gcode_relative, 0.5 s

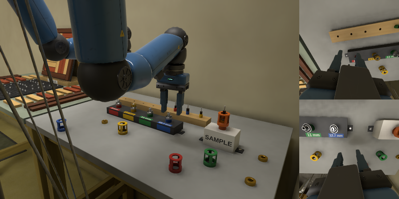R 399 -171 963, 0 1 -100, 21 -98 -1, 43. L 541 184 980, 0 0 -100, -34 -94 0, 43. Base. Camera -167 -515 1203, 76 58 -30, 61 -79 0

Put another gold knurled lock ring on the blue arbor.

T1 G91 G1 X-27.6 Y-110.9 Z-21.6 A-0.3 B0.0 C-5.1 S42.7
